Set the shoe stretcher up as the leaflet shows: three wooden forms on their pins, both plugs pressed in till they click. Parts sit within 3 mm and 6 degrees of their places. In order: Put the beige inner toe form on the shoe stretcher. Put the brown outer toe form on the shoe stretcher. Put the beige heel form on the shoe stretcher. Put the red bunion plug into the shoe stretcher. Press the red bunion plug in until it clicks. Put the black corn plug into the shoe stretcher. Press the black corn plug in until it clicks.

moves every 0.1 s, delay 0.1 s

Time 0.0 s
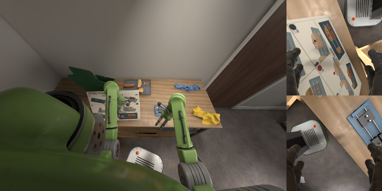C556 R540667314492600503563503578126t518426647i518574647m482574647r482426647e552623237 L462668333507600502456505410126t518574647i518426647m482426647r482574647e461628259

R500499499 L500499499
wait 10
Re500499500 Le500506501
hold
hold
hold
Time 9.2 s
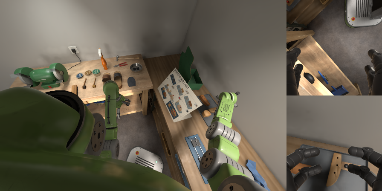C556 R676675355563571533547500412049t518468631i518532632m482533631r482468631e590615274 L461666333507600502456505410126t518574647i518426647m482426647r482574647e460628259

R499519499e500520500 L499519499e500520501
R499524499e500525501 L499525499e500526501
R499527499e501524501 L500528499e500527501
R499527499e501523502 L499528499e500526500
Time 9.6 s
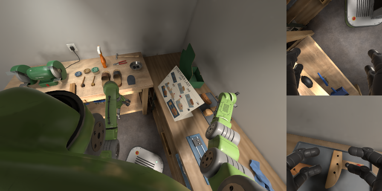C556 R676676355562571533547500412049t518468631i518532632m482533631r482468631e590614274 L461667333507600502456505410126t518574647i518426647m482426647r482574647e461627259

R499524500e501522502 L499525499e500524501
R499521499e501522501 L499522499e500523501
R499517499e500522500 L500518499e500520502
R499510499e500517500 L499510499e500514502
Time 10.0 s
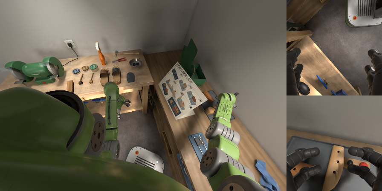C556 R676677354562571533547500412049t518468631i518532632m482533631r482468631e590615274 L461668333507600502456505410126t518574647i518426647m482426647r482574647e460628258

L499503499
hold
hold
hold
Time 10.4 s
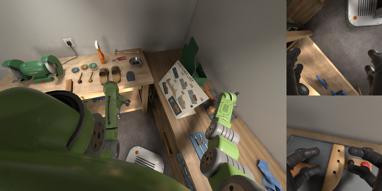C556 R676676355562571533547500412049t518468631i518532632m482533631r482468631e590616274 L461667333507600502456505410126t518574647i518426647m482426647r482574647e461629259

hold
R505507499
R509516500
R507519500
R502517499
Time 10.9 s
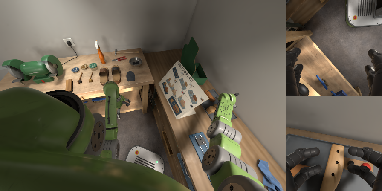C556 R678680355562571533547500411049t518468631i518532632m482533631r482468631e594613277 L461667333507600502456505410126t518574647i518426647m482426647r482574647e461629259

R499509499
hold
hold
Rt500502499i500498499m500497499r500503499
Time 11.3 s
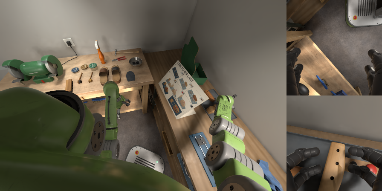C556 R678684355562571533547500412049t518468631i518532632m482533631r482468631e594612277 L461667333507600502456505410126t518574647i518426647m482426647r482574647e460629258

Rt500508499i500492499m500491499r500508499
Rt500511499i500489499m500488499r500512499
Rt500507500i500495500m500495500r500505500
Rt500503500i500495500m500499500r500499500
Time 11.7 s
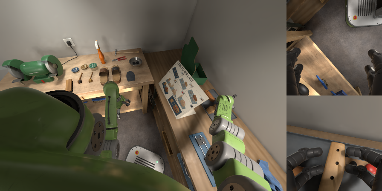C556 R679684355562571533547500412032t518477630i518524631m482526631r482474631e594612278 L461667333507600502456505410126t518574647i518426647m482426647r482574647e460629258

R499500498t500501500i500496500m500500499
hold
Rt500497500i500499500m500499500r500501500
Rt500500499i500495498m500493498r500507498
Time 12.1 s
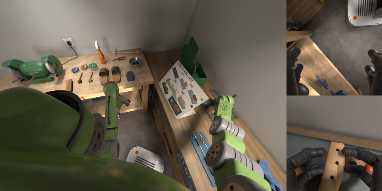C556 R679684355562571533547500411027t518478631i518520631m482526631r482473630e594612278 L461667333507600502456505410126t518574647i518426647m482426647r482574647e461629258

hold
Rt500503499m500493498r500507498
Ri500497498m500492497r500508497
Rt500502499i500497499m500491497r500509497
Rt500502499i500497499m500490496r500510497
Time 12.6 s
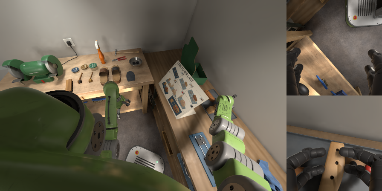C556 R679684355562571533547500411020t518480629i518515628m482525631r482474630e594612278 L461667333507600502456505410126t518574647i518426647m482426647r482574647e461629258

Rt500502499i500497499m500489496r500511496
Ri500497499
Rt500502499i500497498m500487495r500512495
Rr500513495
R499499499t500502500i500498499m500486494r500514495
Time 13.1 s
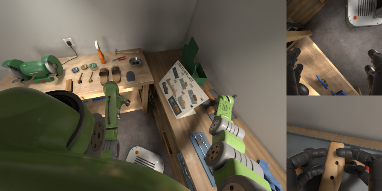C556 R679684355562571533547500411012t518483628i518511626m482525631r482474630e594612278 L461667333507600502456505410126t518574647i518426647m482426647r482574647e461629259

R499497499t500502499i500498499m500485493r500515494
R499494499i500497499m500484493r500516493
R499489499t500496503i500510505m500494500r500507500
R500486499i500511505m500493500r500508500
R499486499
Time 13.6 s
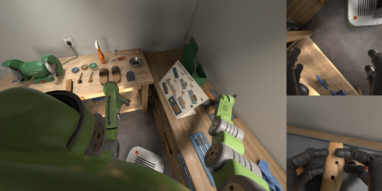C556 R678682355562571533547500412015t518482629i518513628m482525632r482475632e593614276 L461667333507600502456505410126t518574647i518426647m482426647r482574647e460629258

R499486499m500492498r500509498
R499491499m500491496r500509497
Rm500490496r500510496
Rm500489495r500511495
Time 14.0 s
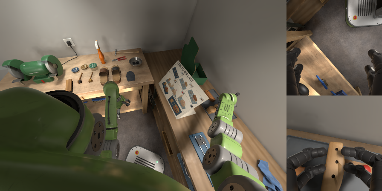C556 R678678355562571533547500412024t518480631i518520630m482525633r482475633e593614275 L461667333507600502456505410126t518574647i518426647m482426647r482574647e460629258

Rm500488495r500512495
Rm500487494r500512494
Rr500513494
R498498499m500486493r500514493
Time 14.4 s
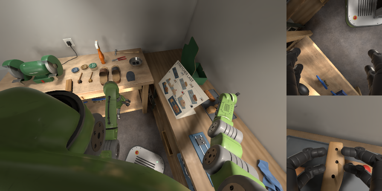C556 R678678355562571533547500412024t518480631i518520630m482525633r482475633e592614275 L461667333507600502456505410126t518574647i518426647m482426647r482574647e460629258

R498497498m500485492
Rm500484491r500515492
Rr500516491
Rm500483491r500517491
